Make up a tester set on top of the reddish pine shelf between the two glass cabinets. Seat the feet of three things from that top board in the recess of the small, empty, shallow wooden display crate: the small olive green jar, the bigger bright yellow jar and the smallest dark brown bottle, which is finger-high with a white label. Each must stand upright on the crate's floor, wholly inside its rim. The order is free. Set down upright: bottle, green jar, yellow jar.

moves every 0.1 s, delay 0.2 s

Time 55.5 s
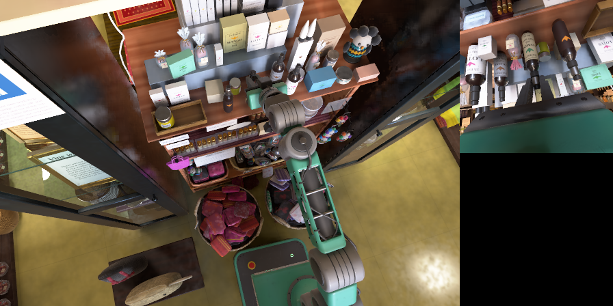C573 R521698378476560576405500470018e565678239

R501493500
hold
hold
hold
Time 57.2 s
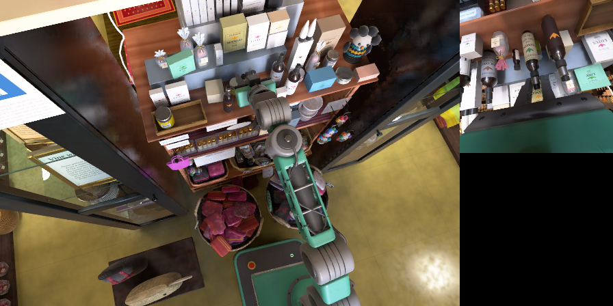C573 R513699380476560576405500470026e561680243

hold
hold
R502501495500498500508
R505502488500495500500
R512502482499492499500
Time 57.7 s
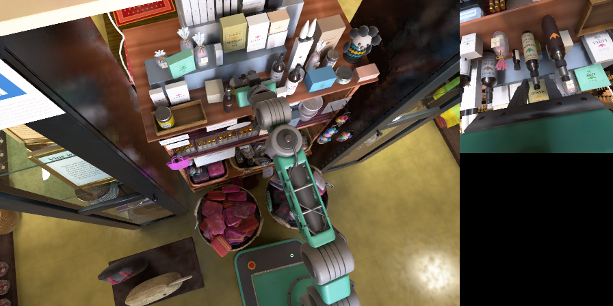C573 R513699380476560576405500470038e561680243

R518503480499489499500
R525507491498490499500
R531509505497493499500
R530510519497495499500
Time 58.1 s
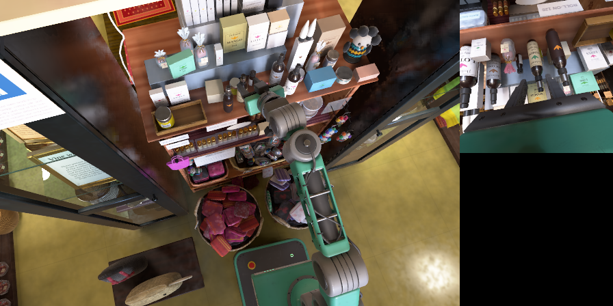C573 R518700373468561572409501459046e566677237

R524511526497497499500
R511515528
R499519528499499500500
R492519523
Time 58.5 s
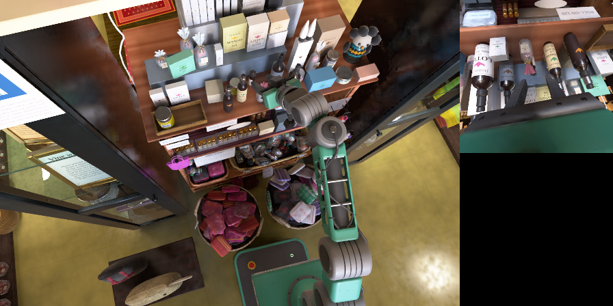C573 R529705382465564568411500454046e571681248

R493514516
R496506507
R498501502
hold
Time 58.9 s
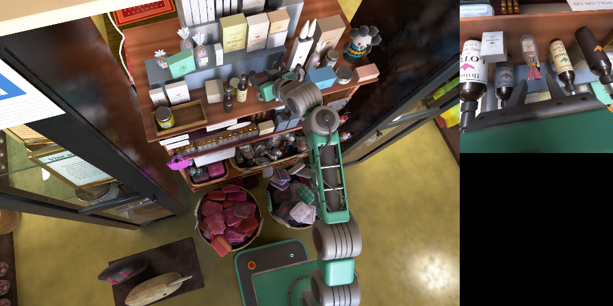C573 R527711389464565567412500453046e570687255

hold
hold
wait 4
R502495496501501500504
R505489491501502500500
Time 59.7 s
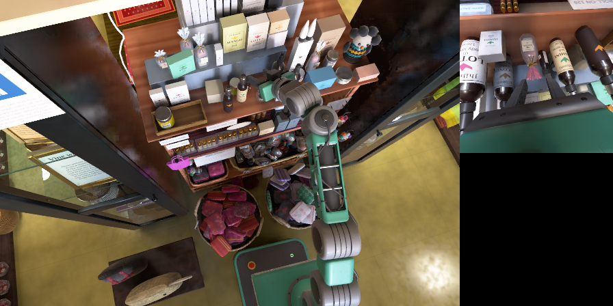C573 R526711389464564567412500453046e570687255

R509482482502505501500
R513482475502508501500
R514490469503511501500
R513500468503513501500
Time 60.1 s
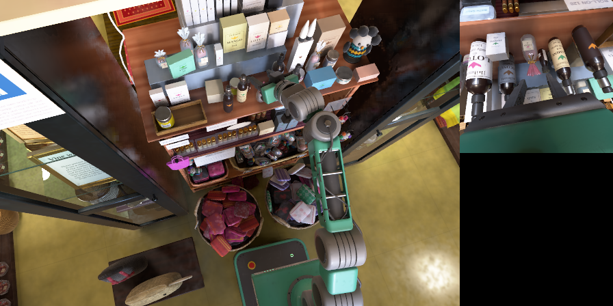C573 R529706384467563571410500457050e570683250

R509506474502511501500
R505506483502508500500
R502505493
R500502498
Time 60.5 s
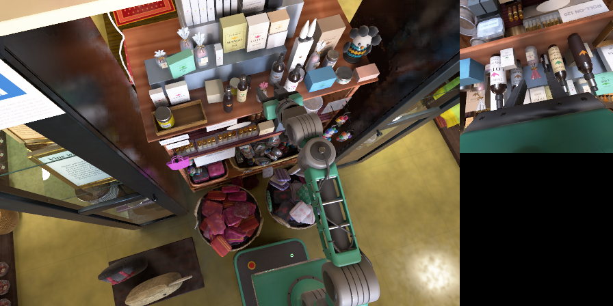C573 R533706373477559577404500471050e571674231

hold
hold
R499504505
R497509511
R495514518
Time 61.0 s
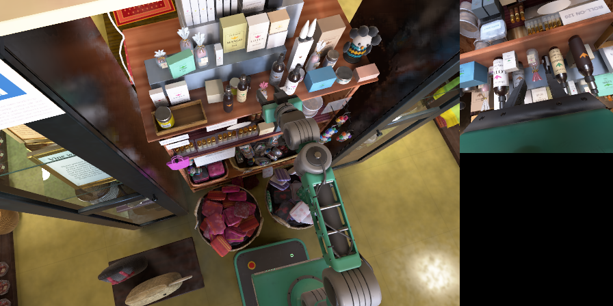C573 R534707372479559578404500474050e571673228

R494517522
R494514519
R496511514500500500497
R498505507
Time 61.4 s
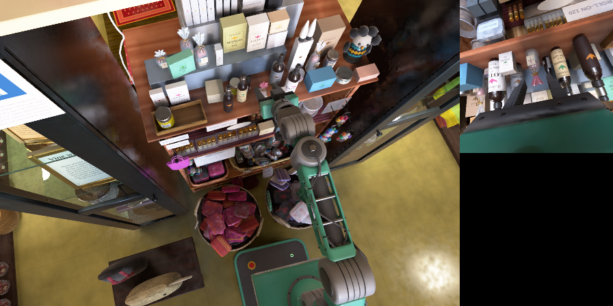C573 R532712378479559578404500474050e569676235

R499502503
R500500501
hold
R500500500500500500497
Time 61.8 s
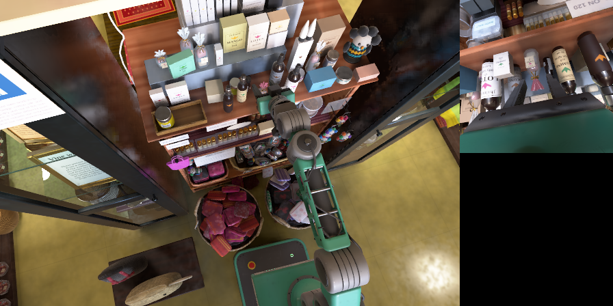C573 R531715382479559578404500474050e568678238

hold
R500500500500500500497
hold
R500500500500500500497
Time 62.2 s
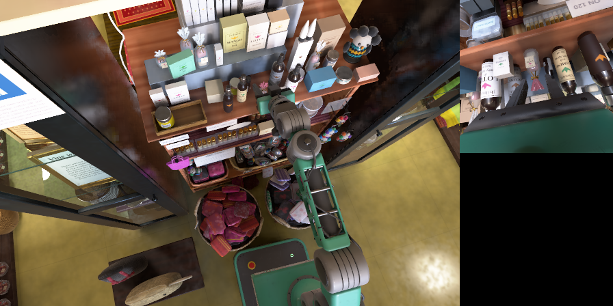C573 R531715382479559578404500474041e568678239

hold
R500500500500500500497
hold
R500500500500500500497
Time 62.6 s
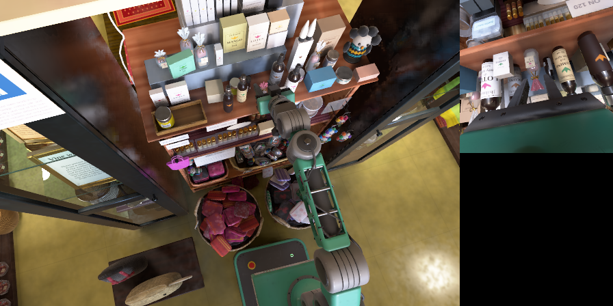C573 R531715382479559578404500474038e568678239

hold
R500500500500500500497
hold
R500500500500500500497
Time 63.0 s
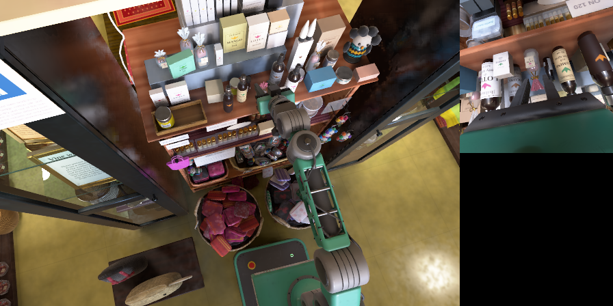C573 R531715382479559578404500474032e568678239

hold
R500500500500500500497
R500500500500500501497
R500500500500500501497
R501500500500500500497
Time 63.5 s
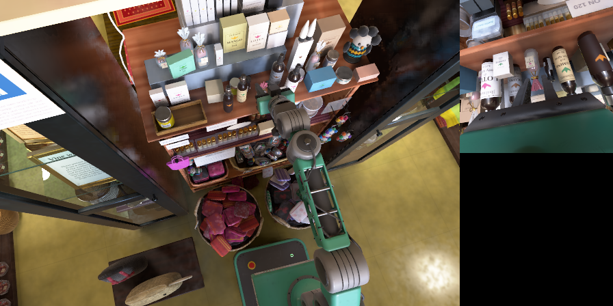C573 R531715382479559578404500474026e568678239

R501500500500500500497
hold
R500497500500500500497
R500494500
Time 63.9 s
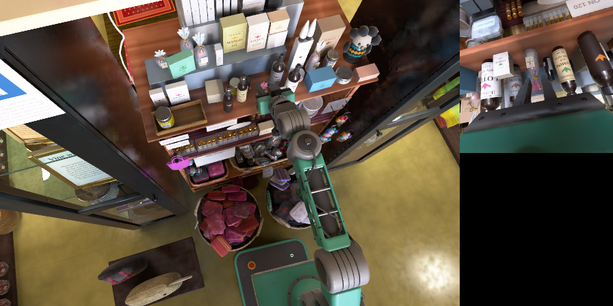C573 R531715382478559578404500474024e568678238

R500491500500500500497
R500491500
R500493500500500500497
hold
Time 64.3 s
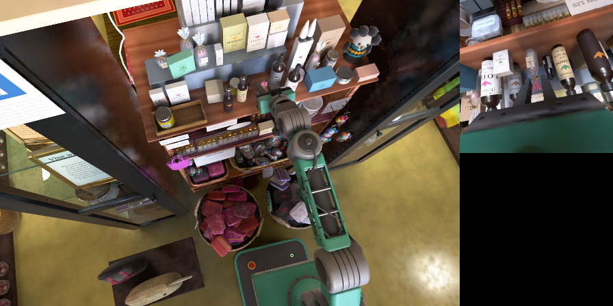C573 R531712382478559578404500474023e568678239

R500499500500500500497
hold
hold
R505498496500500500497
R511497493
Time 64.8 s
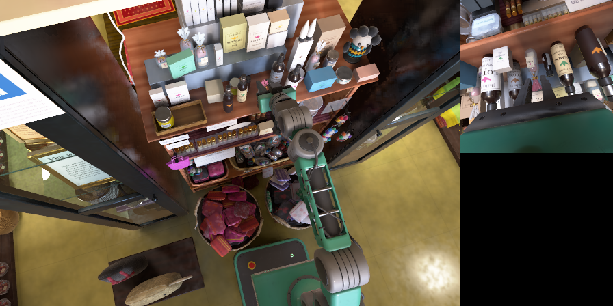C573 R531711382478559578404500474022e568678239

R517500491
R518506493
R512511496
R505511499
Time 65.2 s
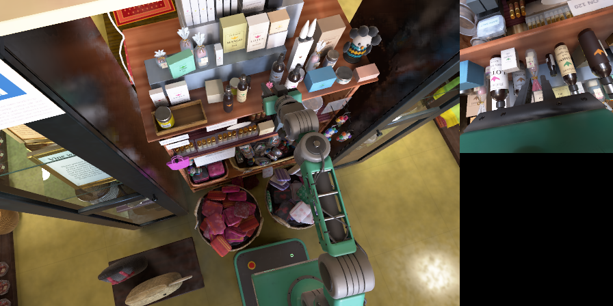C573 R535711379478559578404500473022e570676236

R500509499
R500505500500500500523
hold
hold
